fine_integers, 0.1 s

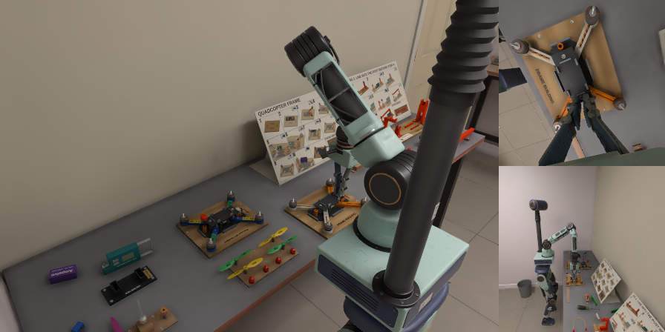R 346 -259 64, 0 0 -100, 100 -10 0, 7. Base. Camera -277 664 833, 66 -54 -53, -64 -77 -1
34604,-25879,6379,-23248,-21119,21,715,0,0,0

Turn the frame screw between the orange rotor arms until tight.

34705,-26078,6479,-22014,-22404,22,2249,-4,22,0
